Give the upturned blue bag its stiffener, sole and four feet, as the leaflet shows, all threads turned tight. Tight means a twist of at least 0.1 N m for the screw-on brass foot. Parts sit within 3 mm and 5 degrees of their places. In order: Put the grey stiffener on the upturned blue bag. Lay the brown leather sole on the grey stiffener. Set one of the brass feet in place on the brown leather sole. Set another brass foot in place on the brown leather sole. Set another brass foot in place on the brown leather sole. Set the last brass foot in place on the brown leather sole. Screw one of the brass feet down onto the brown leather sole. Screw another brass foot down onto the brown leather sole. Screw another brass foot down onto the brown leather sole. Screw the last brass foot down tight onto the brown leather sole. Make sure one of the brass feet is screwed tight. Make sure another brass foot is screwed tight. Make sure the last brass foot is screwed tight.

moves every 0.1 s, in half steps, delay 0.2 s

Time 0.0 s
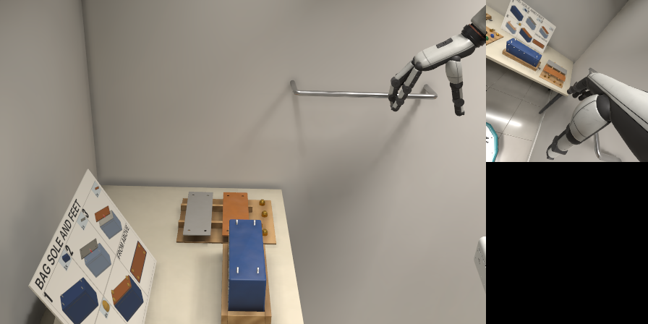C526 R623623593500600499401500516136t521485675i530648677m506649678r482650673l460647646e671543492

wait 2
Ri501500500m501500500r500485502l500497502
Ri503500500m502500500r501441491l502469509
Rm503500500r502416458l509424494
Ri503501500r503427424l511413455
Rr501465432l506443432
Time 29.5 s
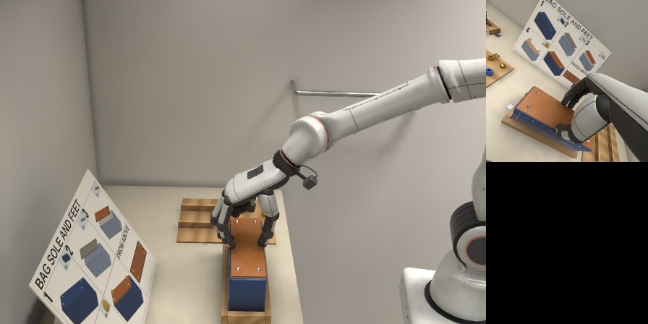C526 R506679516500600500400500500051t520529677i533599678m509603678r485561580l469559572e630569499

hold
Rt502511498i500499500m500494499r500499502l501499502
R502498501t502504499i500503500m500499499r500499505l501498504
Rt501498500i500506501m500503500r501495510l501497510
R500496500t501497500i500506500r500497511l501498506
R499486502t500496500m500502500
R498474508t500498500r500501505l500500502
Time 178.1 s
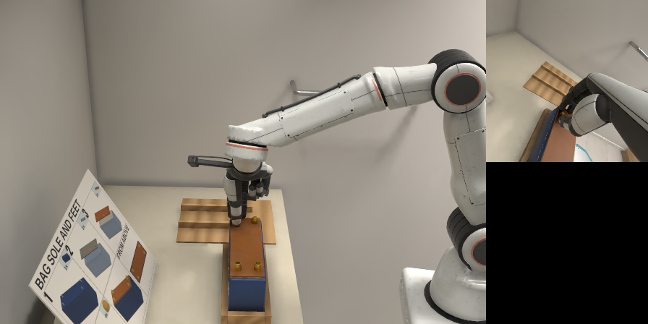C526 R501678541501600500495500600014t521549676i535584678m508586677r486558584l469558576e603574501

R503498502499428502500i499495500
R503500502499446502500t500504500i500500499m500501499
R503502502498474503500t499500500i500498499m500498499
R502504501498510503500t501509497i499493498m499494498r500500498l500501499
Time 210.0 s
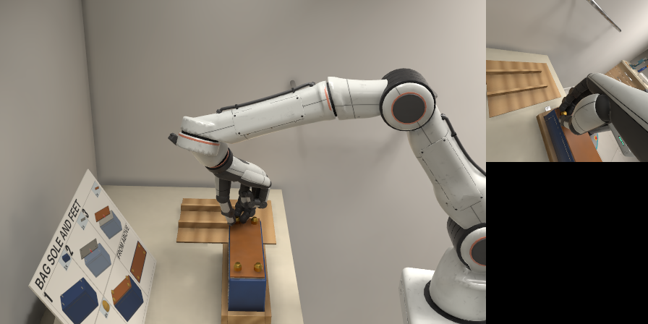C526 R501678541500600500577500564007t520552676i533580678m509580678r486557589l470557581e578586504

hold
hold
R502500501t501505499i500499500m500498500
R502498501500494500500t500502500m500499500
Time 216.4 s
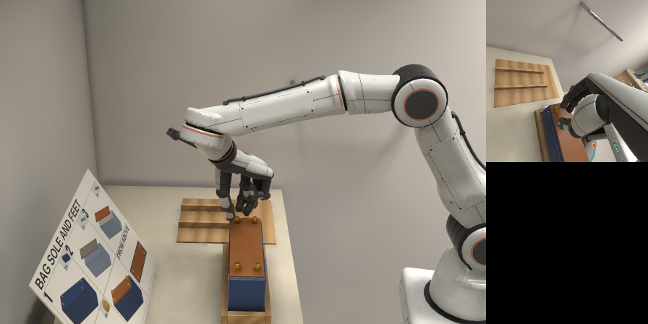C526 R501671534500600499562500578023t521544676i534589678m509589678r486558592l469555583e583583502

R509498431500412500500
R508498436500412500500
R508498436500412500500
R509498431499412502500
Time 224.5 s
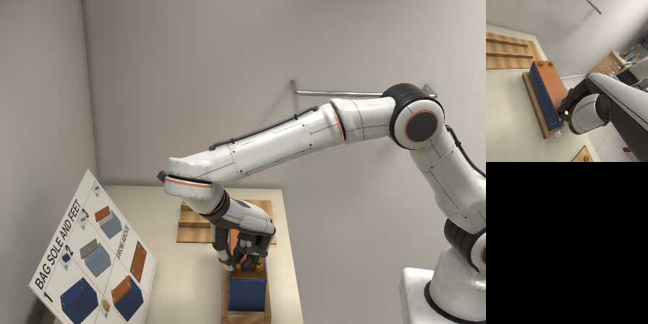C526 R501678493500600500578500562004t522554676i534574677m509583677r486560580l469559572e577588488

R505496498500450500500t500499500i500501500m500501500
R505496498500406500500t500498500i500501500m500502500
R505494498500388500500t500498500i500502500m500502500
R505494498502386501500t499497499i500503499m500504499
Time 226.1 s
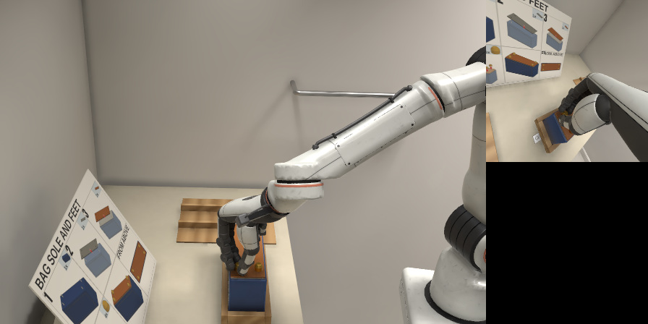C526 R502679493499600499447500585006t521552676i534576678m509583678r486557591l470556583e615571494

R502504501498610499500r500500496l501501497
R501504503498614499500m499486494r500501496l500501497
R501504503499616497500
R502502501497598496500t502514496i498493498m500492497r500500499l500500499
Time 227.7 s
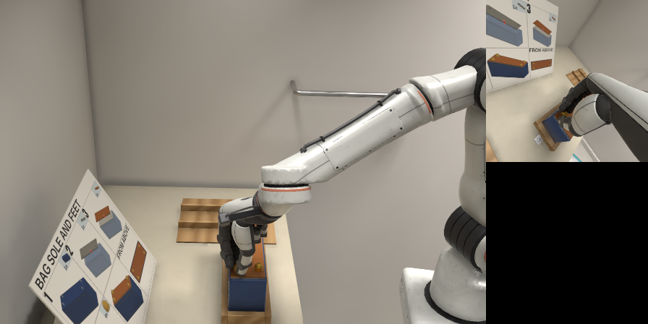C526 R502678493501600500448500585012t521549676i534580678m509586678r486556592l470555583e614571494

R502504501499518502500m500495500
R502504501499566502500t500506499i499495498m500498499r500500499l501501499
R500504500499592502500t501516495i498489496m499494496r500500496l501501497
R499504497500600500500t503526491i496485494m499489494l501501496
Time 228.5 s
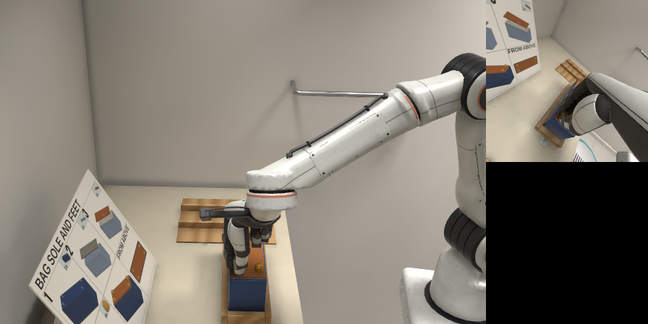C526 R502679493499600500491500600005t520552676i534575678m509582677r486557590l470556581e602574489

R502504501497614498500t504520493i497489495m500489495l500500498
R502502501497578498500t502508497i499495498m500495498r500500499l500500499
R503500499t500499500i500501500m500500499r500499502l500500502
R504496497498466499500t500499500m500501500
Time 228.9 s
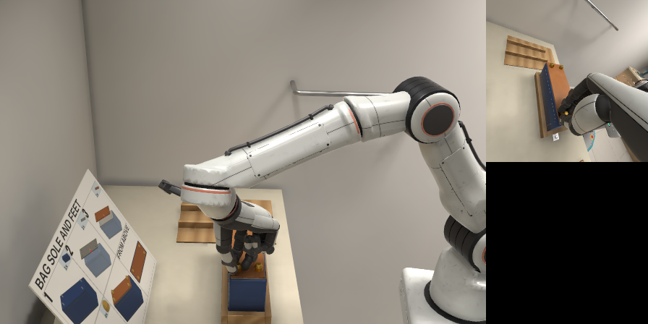C526 R501678493499600501560500580004t520553675i534575678m508582677r486557586l470557578e580585487

R504494497500414500500t500498500i499502500m500501500r500500502
R504494497500388500500t500498500i500502500m500502500
R504494497501386498500t500497500i499502499m500503500
R505494498502388501500m500503500
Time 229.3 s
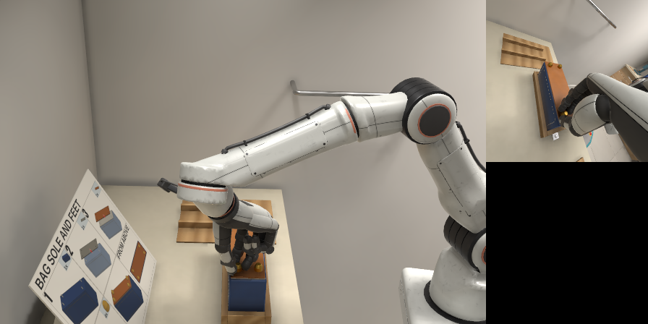C526 R502678493500600500555500584009t520551676i534579679m508584678r486556588l470557579e584583487

R505496498501394503500t500499500m500501500
R504496500501398503500t501503501m501496500r500500506l500498505
R504496500502400501500
R506496501501408503500m500496500
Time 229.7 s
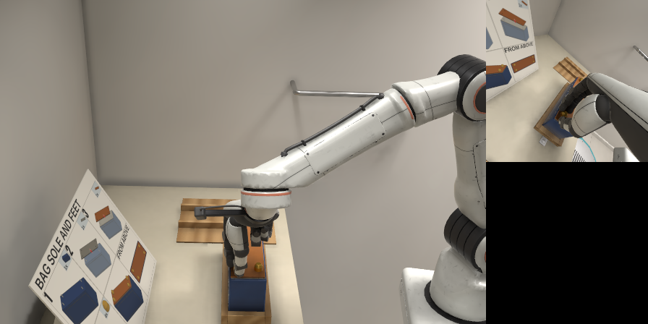C526 R502678493501600500476501597015t520548676i533581678m508587678r486557588l470557579e606573491

R505500503500442504500t501500500m499500500
R503504502498486503500t500509497i500495498m500496498r500501498l501501499
R500504500499538502500t501519493i499490496m500492496r500500496l501501496
R498504499500578500500t502526490i498487495m500488494r500500496
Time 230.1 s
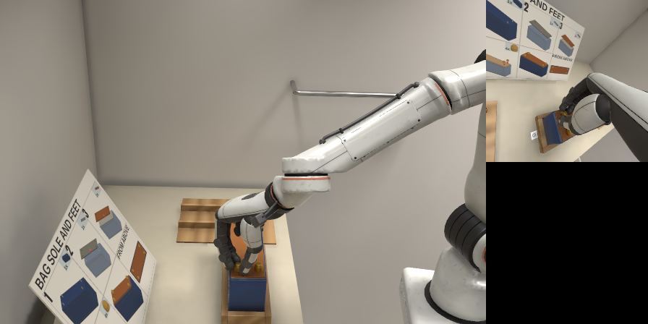C526 R503678493500600500424500564011t522550677i533581678m509583678r486557594l469555584e622570497

R498502499500598500500r500500496l501501496
R497502501500602500500r500500496l501501497
R499502502500606500500m499488495r500500496l501501497
R499502502499608497500r500501496l500501497
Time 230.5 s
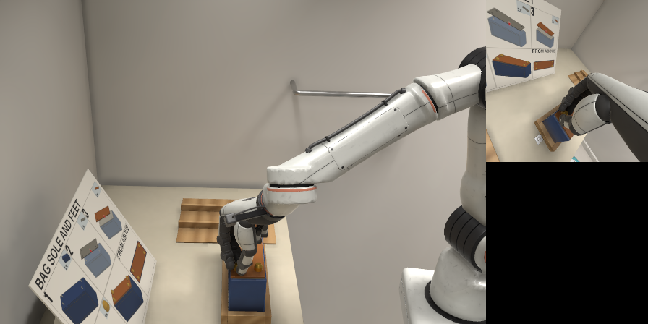C526 R502679493500600500452500588006t520553675i534578677m509582677r486557590l470556581e611572492

R499504502499614497500r500501496l500501497
R501504503499616497500
R501504503498602499500r499501496l500501497
R502504501497560498500
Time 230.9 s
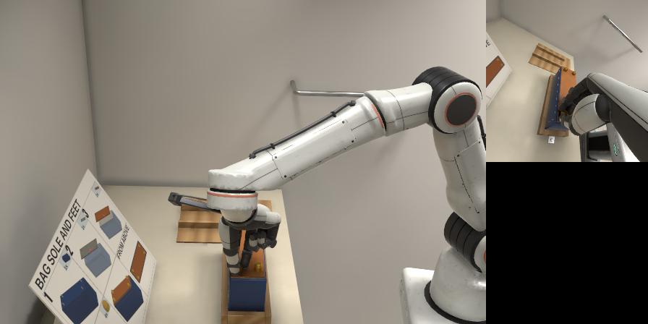C526 R502678493499600501541500591005t520554675i534578677m509582677r486558585l470558576e588581487

hold
R503502499498502499500t503522492r500502498l500501498
hold
Rt502515495i498493497m500492496r500501499l500500499
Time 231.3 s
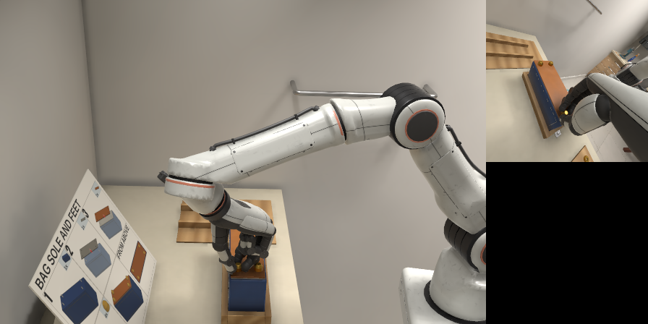C526 R501678493500600500578500563005t521554675i534578677m509582677r486558581l469559574e577588488

R503500499t500503499i500498499m500498499r500499501l500499501
R503496499500486500500t500499500i500501500m500501500
R504496500500442500500t500499500i500501500m500501500
R504494500500402500500t500498500i500502500m500502500
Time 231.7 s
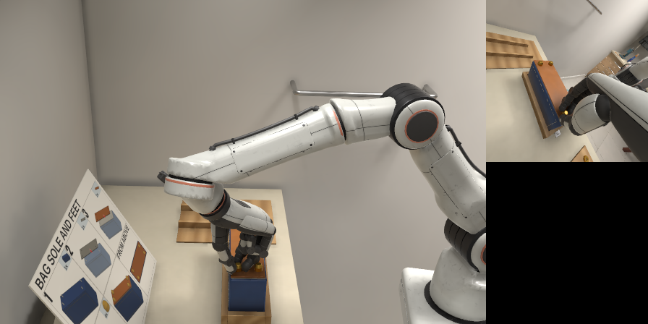C526 R501678493500600500577500563007t521553675i534579677m509583677r486559580l469559573e577588488

R505494498502386501500
R503494499502388501500
R504494500502392501500
R504496500501396503500t500499501i499501501r500499510l501497510
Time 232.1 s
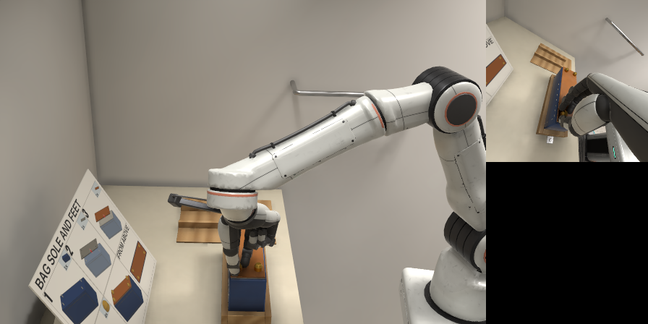C526 R502678493501600500517500599012t521550676i535582677m509585677r486558581l469559573e591579487

R504496500501398503500t500497501i499498501m500496501r500499513l501497511
R505496503501400503500i499497501
R505498503501420503500i500495500m500496500
R503502502499462502500i500494499m500502499
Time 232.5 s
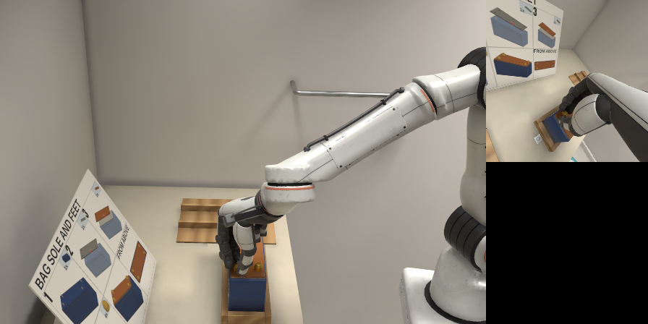C526 R502678493501600500442501581013t521549676i534581678m509584678r486557591l469556583e613571493

R502504501499508502500t501508498i499495498m500496498r500500499l501500499
R500504500499556502500t502519494i498492496m500491496r500500496l501500496
R500504500499588502500t503527491i497488495m499486495
R500502500500600500500i497488495r500500496l501501496
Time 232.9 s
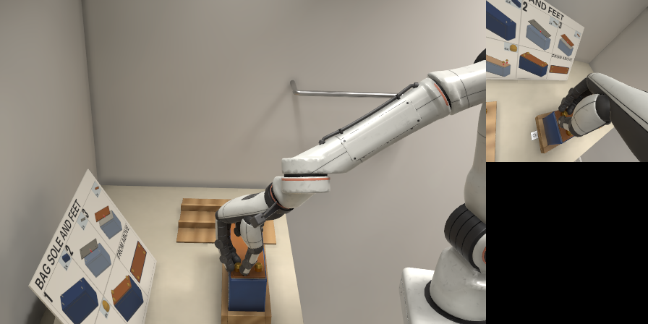C526 R502679493501600500430500571009t521550676i534578678m509582677r486557593l470556584e621570496

R498502499500604500500r500500496l501501496
R497504501501608498500m500488494r500500496
R499504502499612497500m500487494r500501496l500501497
R499504502498616499500r499501496l500501497
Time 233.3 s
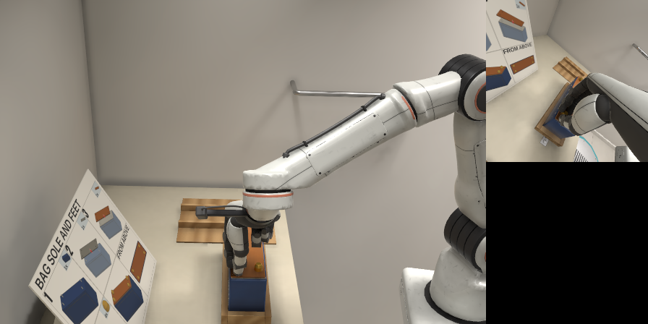C526 R502678493499600500496500600005t521553675i534577677m508581678r486557587l470557578e603574490

R501504503498616499500t502521492i497490496m499488494
R502502501497588498500t501510496i499495498m500494497r500500499l500500499
R500500500497542498500t499500500i501500500m500501500r501499502l500499502
R503498499498478499500t500499500i500501500
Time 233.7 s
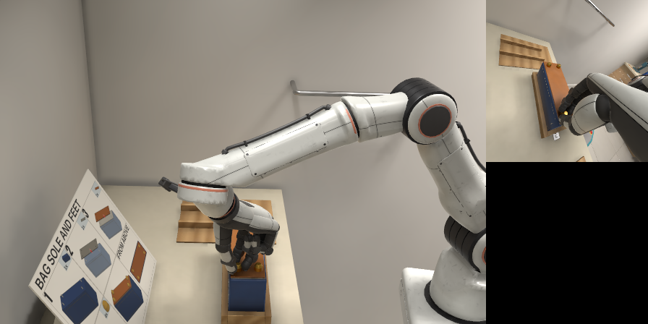C526 R501678493499600501572500570005t522553675i534577677m508581677r486558583l470558575e581585487

R503496499501422498500t500498500i499501500m500501500r500500502
R504494497501392498500t500498500i499502500m500502500
R504494497502386501500t499498500i500502500m500503500l501500500
R505494498501388503500i500501499
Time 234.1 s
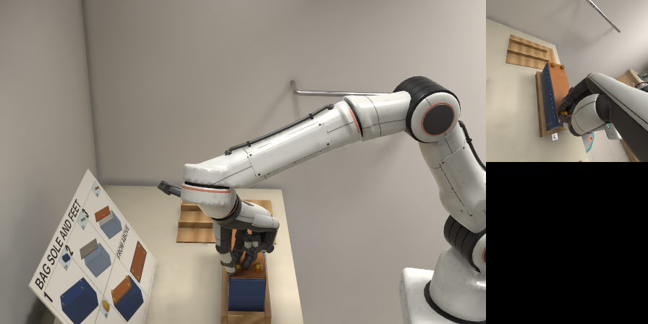C526 R502678493501600500550500587010t522550676i534580678m508583678r487557586l469557577e583584487

R504496500502392501500t500499500
R504496500502398501500t500502501i499501500m501496500r499500508l500498508
R504496500501400503500i500502501
R505496503499404502500t500503501i500503501m500495500l500499506
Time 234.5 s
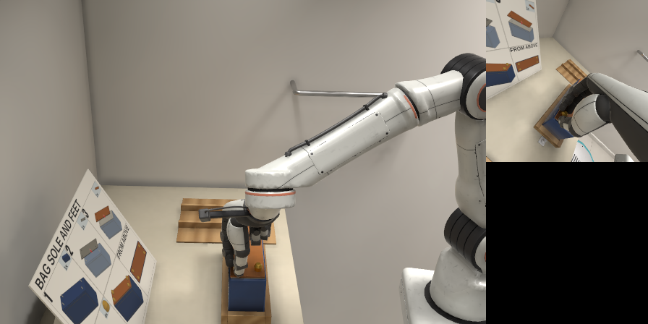C526 R502678493501600500469500595013t521549676i534581677m508586678r487557586l470557577e604573490

R505500503499436502500t500505500m500501500
R503502502500478504500t500507498i499497499m499496498r500500499l501501499
R500504500500530504500t501517494i498491497m499492496r500500496l501501497
R497504501499574502500t501525490i498486496m499486494l501501496
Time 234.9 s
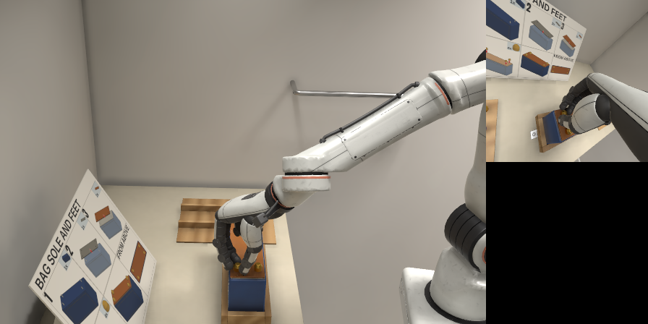C526 R503678493501600500424501565011t522551677i534584678m509583678r486557594l469555585e622570496

R497502501500596500500r500500496
R497502501500600500500i498488496r500500496l501501496
R497504501498606499500t503524491m500488495r500500496
R498504503499610497500r500501496l501501497
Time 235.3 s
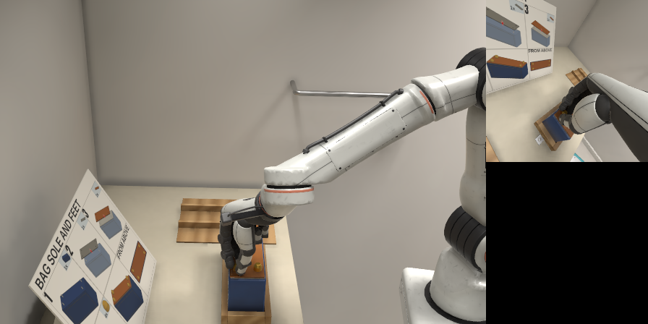C526 R502678493499600500466500594005t521554676i534581678m508581677r486557589l470556581e612571493

R498504503499612497500r500501496l500501497
R500506504499614497500
R500506504498612499500t501518493i498492497m500491496l500500498
R501504503498570499500t500506498i499497499m500497499r500500501l501500501
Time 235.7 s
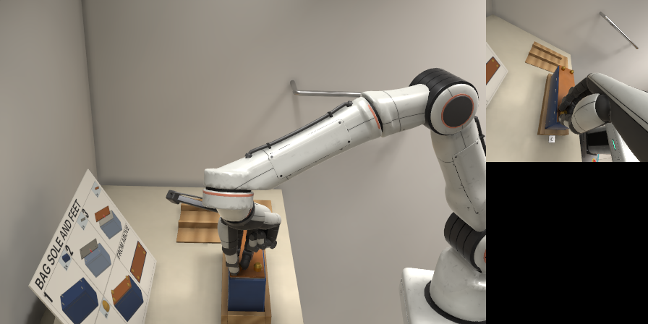C526 R502678493499600500546500589005t522554676i534581678m509580677r486558584l470558576e590580487

R503500504499516497500t500499500i500501500m500501500r500500502
R503498502499454497500t500499500i500501500m500501500
R504496500500408500500t500499500i500502500m500502500
R505496498500388500500t500499500i500502500m500503500
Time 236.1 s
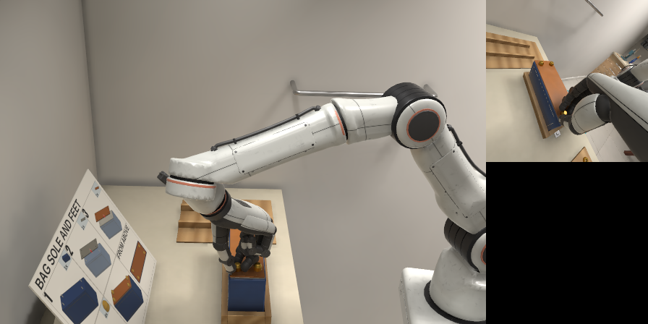C526 R501678493500600500574500568008t522552676i534582678m509581677r486558585l470558577e577587488

R503496499502386501500t500498500i500503500m500504500
R503496499502392501500t500498500
R504494500501394503500t499500500i499501500r500499504l500498504
R506494501501398503500t499504500i499496500r500499508l500497508
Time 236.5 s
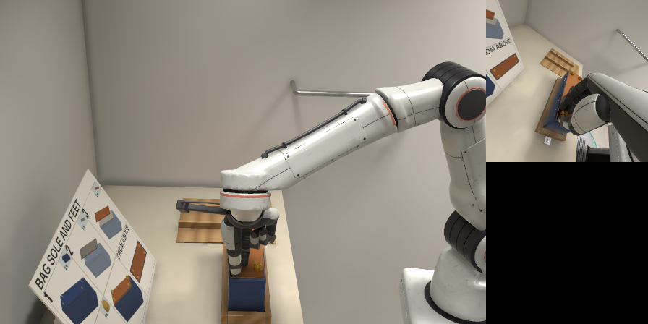C526 R502678493501600500501500600013t522550676i534585678m509585677r486558585l470558577e595577488

R505496503501402503500m500501500l500498507
R503498502501414503500t500504500i500496500
R503502502499452502500t500501500i500499500
R503504504499498502500t501510496i499496498m500495498r500500498l501500498
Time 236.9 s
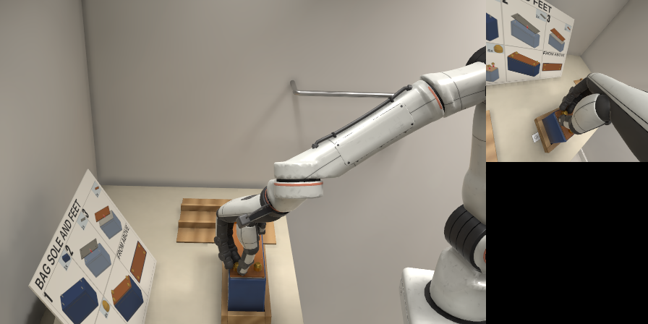C526 R502678493501600500432500573011t521552677i534582678m509586677r486557593l470555584e617570495

R501504503499550502500t501520492i498491496m500490496r500500496l501501496
R499502502499586502500t502525490i498489496m499487495
R497502501499600502500r500500496l501501496
R498502503500602500500r500500496l501501497
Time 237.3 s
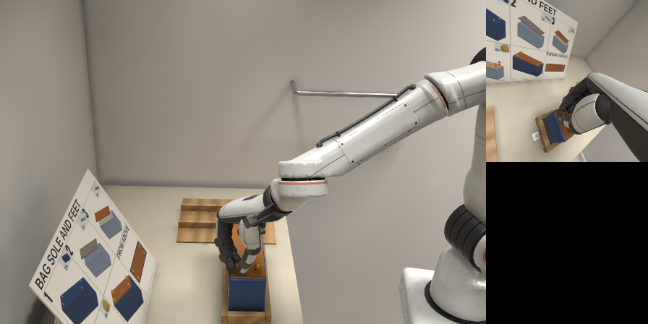C526 R503679493500600500440500580006t522556675i533580677m509585677r486557591l470556582e619570496

R498502503499606497500r500500496l501501497
R501504503499612497500m500490496r499501496l500501497
R501504503499616497500i498490496r499501496l500501497
R503506504499618497500
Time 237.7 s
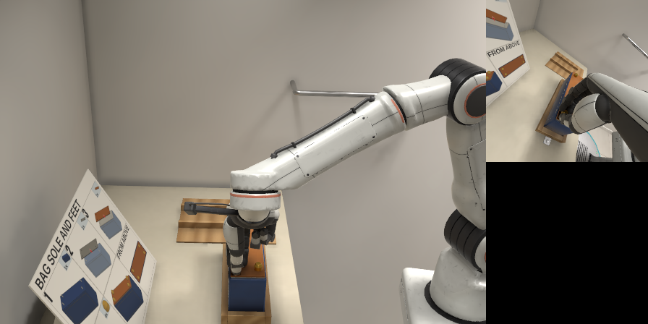C526 R502678493499600500502500600004t522556675i534579677m508584677r486557586l470557578e599575489

R503506504499598497500t501522491m500489495r500501496l500501497
R503506502497552498500
hold
R505504498498502499500r499502499l500501499
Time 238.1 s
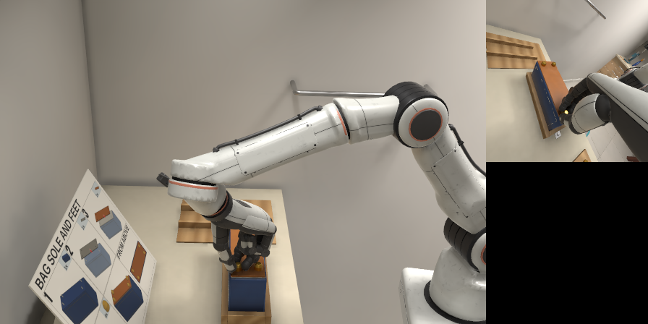C526 R501678493499600501574500567004t522556675i534579677m508584677r486558583l469558575e578587487

hold
hold
Rr500502499
hold
hold
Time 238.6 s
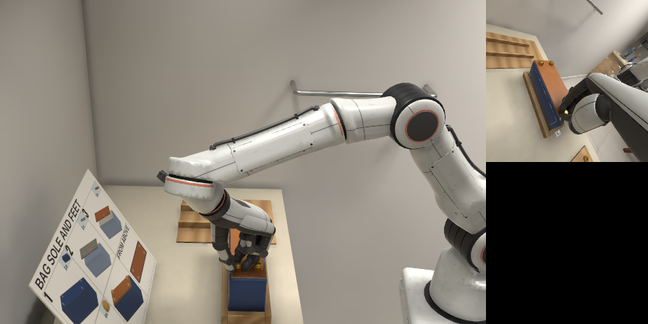C526 R501678493500600500578500563004t522556675i534579677m508584677r485560580l469560573e577588488

R506502501t500515495i498494498m500493497
R506500501500494500500t500503499i500499499m500498499r500499500
R506498501501452498500t500499500i500501500m500501500
R505496498501408498500t500499500i500502500m500502500
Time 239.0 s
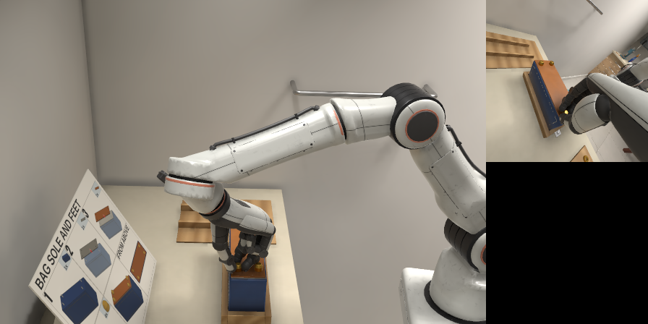C526 R501678493500600500577500563004t522556675i534579677m508584677r486561580l469560573e577588488

R505496498502388501500t500499499i500502500m500503500
R504496500502388501500m500502500
R506496501502392501500
R506494501502396501500t498496501i500503501m501502501r500499503l500498503
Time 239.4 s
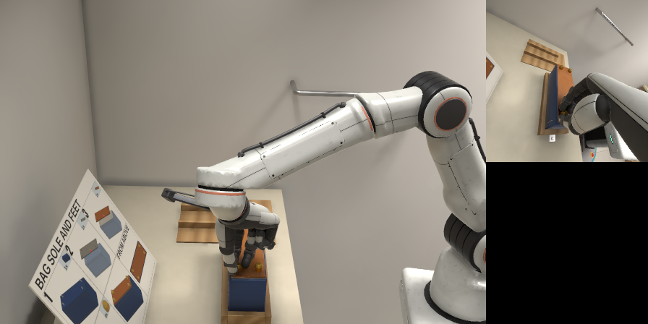C526 R502678493501600500541500591009t523553676i534581677m508585677r486560580l469560573e590580487

R506494501501400503500t498496501i500499501m501498501r500497514l501496512
R505496503501400503500
R505498503501414503500t500498501i500497501m500496501
R503500502498452503500i500496500m500495500
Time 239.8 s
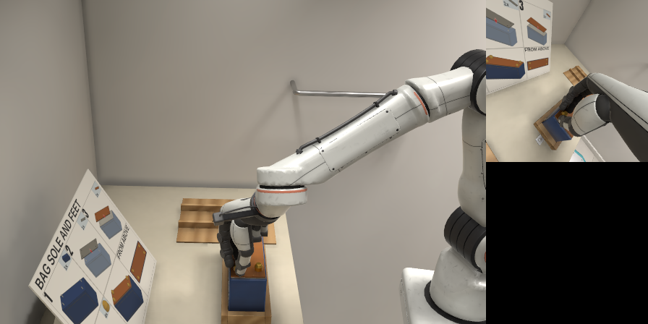C526 R502678493501600500453500588015t522549676i534583677m509588677r486558584l469557576e612571493

R501504503498498503500i500495500m500495500
R499504502499548502500t500501500i499498500m500499500
R500504500500584500500t501509498i498496499m500497498r500500499l501500499
R498502499500600500500t502518495i498493497m499493496r500500496l501500496
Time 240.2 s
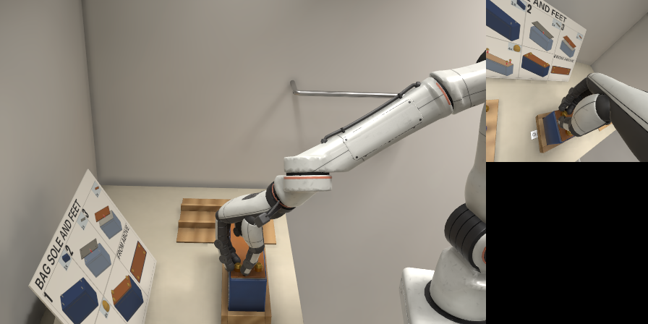C526 R503678493500600500425500566012t521547677i534579678m509583678r486557594l469556585e622570497

R500502500500604500500t503526491i497488495m499487494
R500502500500606500500r500500496l501501496
R499502502499610497500t502524491i497488495m499486494r500500496l501501496
R499504502497616496500r500500496
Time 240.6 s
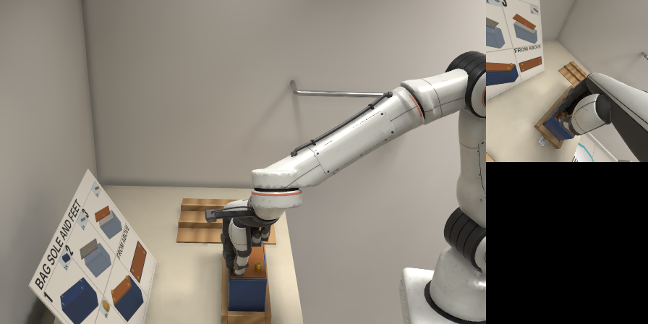C526 R502679493499600500483500599006t522552676i533577678m509582678r486557590l470556581e604573490

R501504503498618499500i498487495r500501496l500501497
R502502501498596499500t501513496i499493498m500492497r500500499l500500499
R503500499499550497500t500501500i499500500m500499500r500500502l500500502
R503498499499492497500t500499500i499502500m500501500
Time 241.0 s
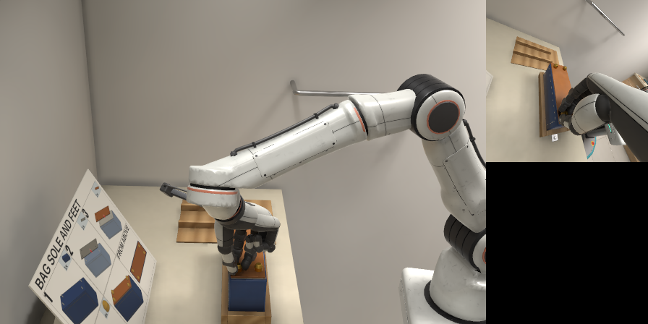C526 R501678493499600501562500578005t521553676i533576677m508582678r486557586l470557577e582584487

R504496497498434499500t500499500i499502500m500502500
R504494497500398500500t500498500i500502500
R505494498500386500500t500498500i500502500m500503500
R505496498502388501500t500498499
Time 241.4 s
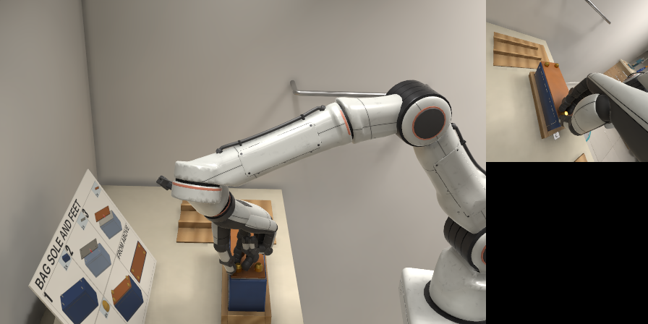C526 R501678493501600500562500579009t522551676i533579678m508584678r486557588l470557579e582585487

R504496500501394503500i500501499
R504494500501396503500t500502501i500497500m501497500r500500506l500498505
R504494500501398503500t500501501i500496500m501495500
R504496500501400503500t500502501m500495500
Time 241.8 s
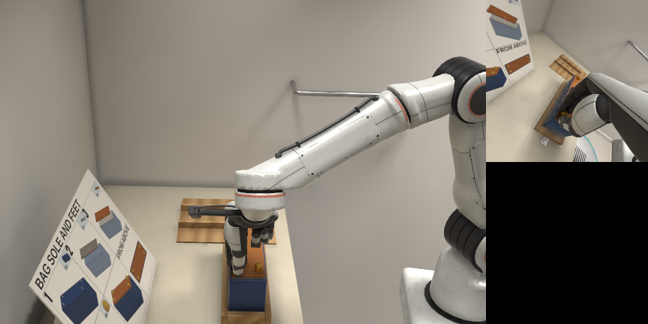C526 R502678493501600500483500599013t521549675i533581678m508587678r486557588l470557579e603574490

R505500503501428503500t500504500i500499500m500499500
R503502502499468502500t500505499i499497499m500497499
R502504501499518502500t500514495i498492497m500493496r500501497l501501497
R499504502499566502500t501523491i497486495m499488494r500500496l501501496
